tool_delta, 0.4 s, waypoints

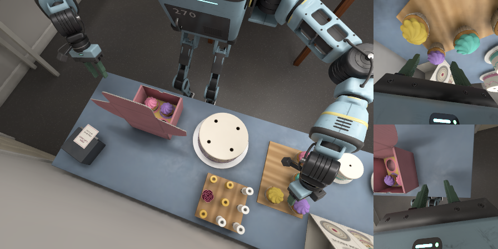R -378 646 457, 14 94 -31, -95 22 21, 40. L 387 707 -19, 18 91 -37, 91 -1 42, 76. Base. Camera 819, -2 94 34, 100 2 0

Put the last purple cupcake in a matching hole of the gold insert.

R500500500 L494502505500499500500 B500500500
